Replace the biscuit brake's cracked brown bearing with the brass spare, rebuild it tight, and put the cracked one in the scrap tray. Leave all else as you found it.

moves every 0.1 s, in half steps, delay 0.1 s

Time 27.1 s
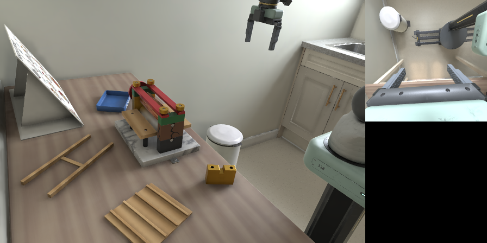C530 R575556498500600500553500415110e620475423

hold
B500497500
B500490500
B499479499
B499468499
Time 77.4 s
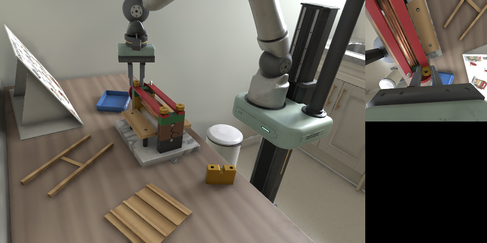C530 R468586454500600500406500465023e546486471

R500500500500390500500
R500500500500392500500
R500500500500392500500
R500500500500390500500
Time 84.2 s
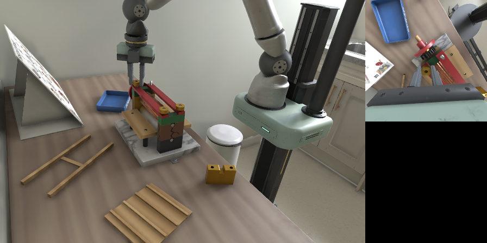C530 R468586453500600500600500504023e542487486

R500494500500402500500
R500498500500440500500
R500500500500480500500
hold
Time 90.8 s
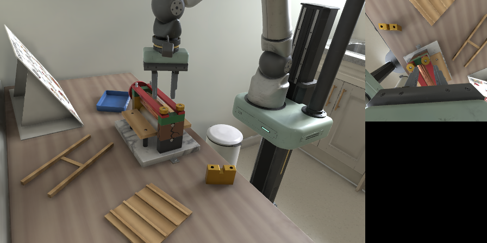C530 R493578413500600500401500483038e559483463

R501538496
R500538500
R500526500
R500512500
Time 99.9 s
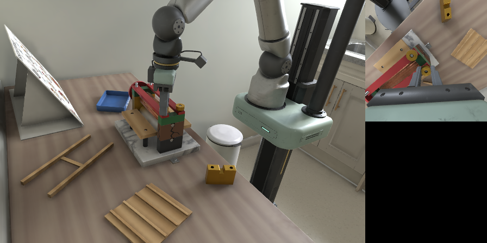C530 R494586411500600500505500400023e552485465

R500500500500392500500e480504521
R500500500500392500500
R500500500500390500500
R500500500500390500500
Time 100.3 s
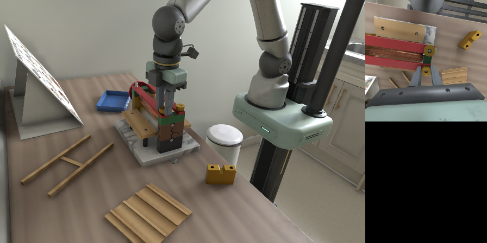C530 R494586411500600500577500437023e548486469

R500500500500392500500
R500500500500390500500
R500500500500390500500
R500500500500392500500
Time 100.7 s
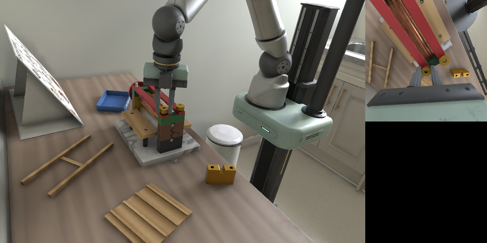C530 R494586411500600500599500515023e545487473

R500500500500392500500
R500500500500390500500e473512526
R500500500500390500500
R500500500500390500500
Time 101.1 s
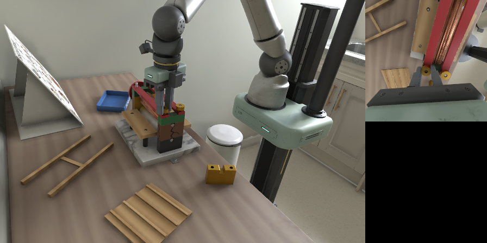C530 R494586411500600500555500584023e540489478

R500500500500390500500
R500500500500398500500
R500500500500428500500
R500500500500462500513
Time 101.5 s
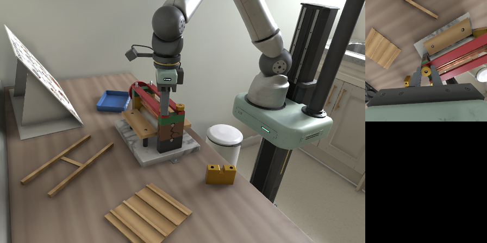C530 R494586411500600500481500598023e535492483

R500500500500484500500
hold
hold
R500502500500508500500
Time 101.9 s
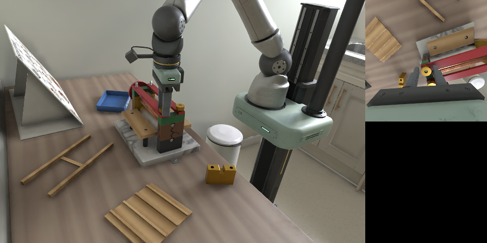C530 R494586411500600500469500595036e534493484

R500502500500548500500
R500500500500588500500
R502498500500606500500
R500500500500610500500
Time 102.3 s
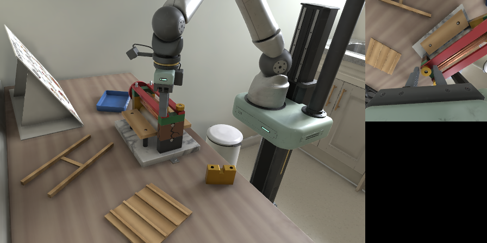C530 R494586411500600500514500599036e536491482

R500500500500608500500
R500500500500608500500
R500500500500610500500
R500500500500610500500
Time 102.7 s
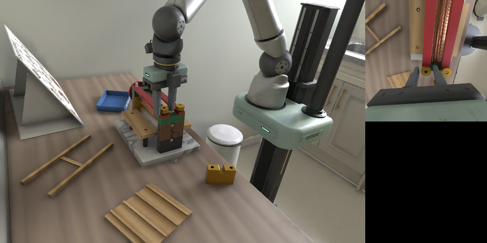C530 R494586411500600500583500556036e542488476

R500500500500608500500
R500500500500608500500
R500500500500608500500e512496486
R500500500500610500500
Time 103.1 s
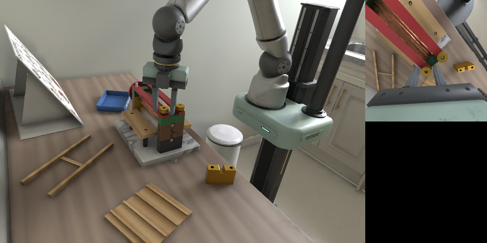C530 R494586411500600500597500476036e546486472

R500500500500610500500
R500500500500608500500
R500500500500608500500
R500500500500610500500
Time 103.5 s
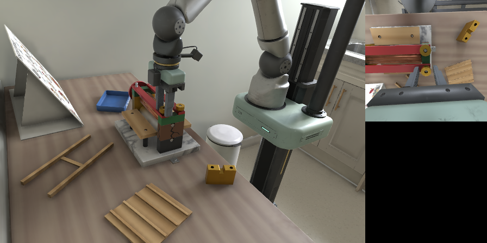C530 R493587411500600500548500412036e549486468

R500500500500610500500
R500500500500610500500
R500500500498608500500
R500500500498608500500
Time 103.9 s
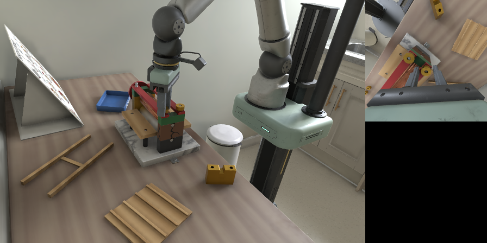C530 R494587411500600500466500406036e553485464

R500498500500610500500
R500500500500610500500
R500500500500608500500
R500500500500608500500
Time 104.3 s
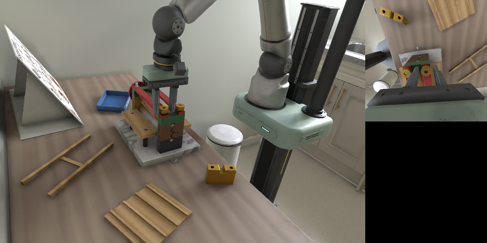C530 R494586411500600500408500462036e556485461

R500500500500608500500e509500489
R500500500500602500500
R500500500500574500500
R500500500500538500500
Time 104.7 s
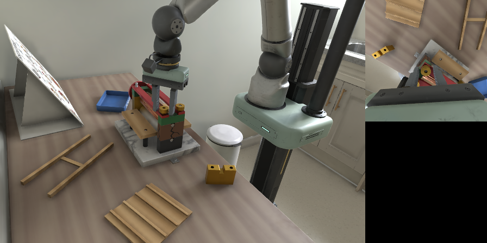C530 R493586411500600500407500537036e558485458

R500500500500516500500
hold
hold
R500500500500498500464
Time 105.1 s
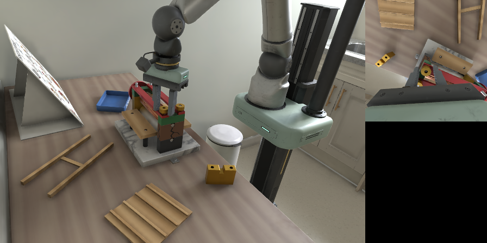C530 R494586411500600500412500548036e559485457

hold
hold
hold
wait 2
R500500500500454500500
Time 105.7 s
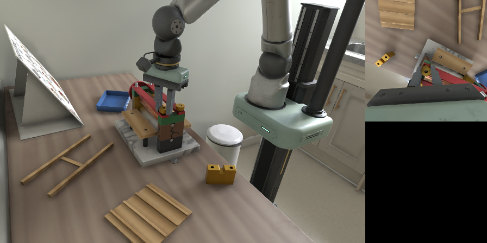C530 R494586411500600500412500548023e559485457

R500500500500408500500
R500500500500392500500
R500500500500390500500
R500500500500390500500
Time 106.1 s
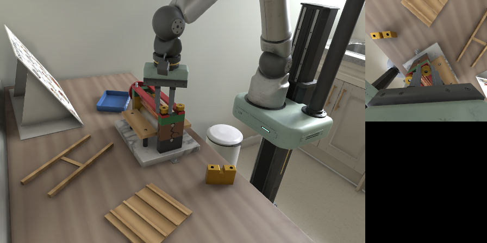C530 R494586411500600500401500484023e557485459

R500500500500392500500
R500500500500392500500
R500500500500390500500
R500500500500390500500
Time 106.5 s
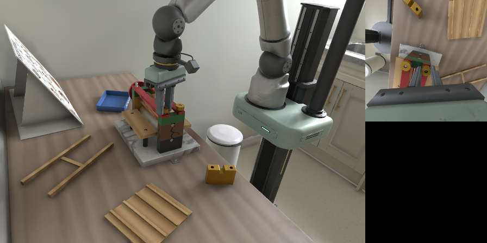C530 R494586411500600500446500416023e554485463

R500500500500392500500
R500500500500390500500e482504520
R500500500500390500500
R500500500500392500500
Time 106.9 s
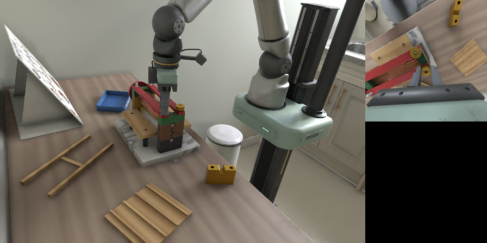C530 R494586411500600500526500403023e551485466

R500500500500392500500
R500500500500390500500
R500500500500390502500
R500500500500390500500
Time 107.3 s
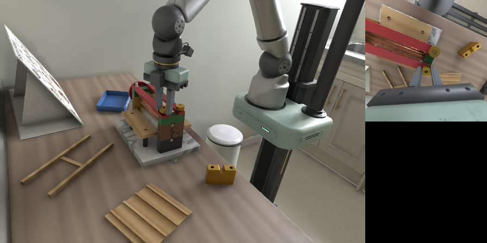C530 R494586411500600500589500454023e548486470

R500500500500390500500
R500500500500392502500e479506523
R500500500500392500500
R500500500500390500500
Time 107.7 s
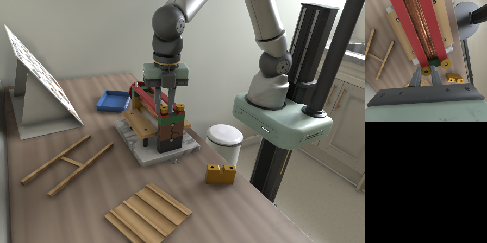C530 R494586411500600500594500535023e544487474

R500500500500390500500
R500500500500392500500
R500500500500392500500
R500500500500390500500
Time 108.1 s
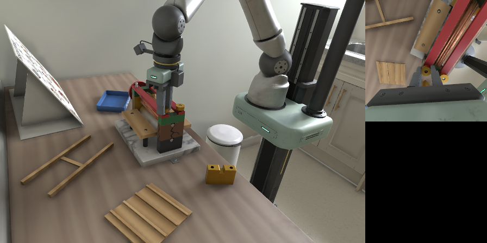C530 R494586411500600500537500593023e539489479

R500500500500396500500
R500500500500428500500
R500500500500462500513
R500500500500484500500
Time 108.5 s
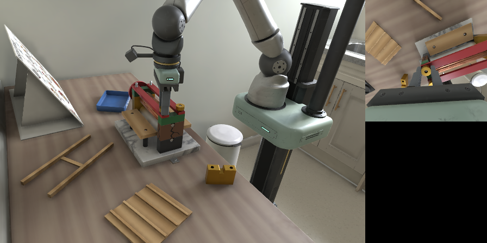C530 R494586411500600500474500596023e535492483

hold
hold
R500500500500508500500
R500500500500544500500
